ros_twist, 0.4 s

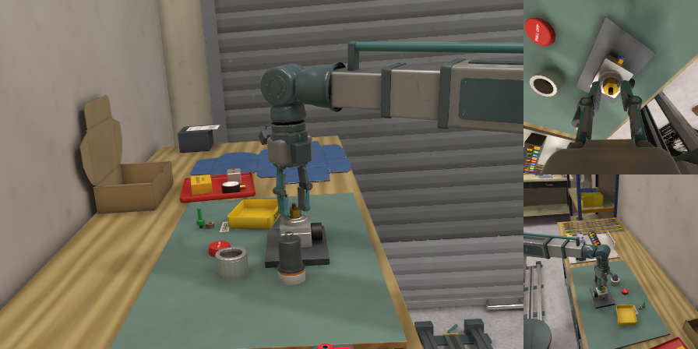R 579 -291 101, 0 0 -100, -84 -54 0, 33. Camera 557 742 447, 7 -96 -26, -100 -5 -8

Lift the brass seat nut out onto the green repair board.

twist: {linear: {x: 0.000, y: 0.000, z: -0.003}, angular: {x: 0.00, y: 0.00, z: -2.08}}
gripper: {position: 0.033}
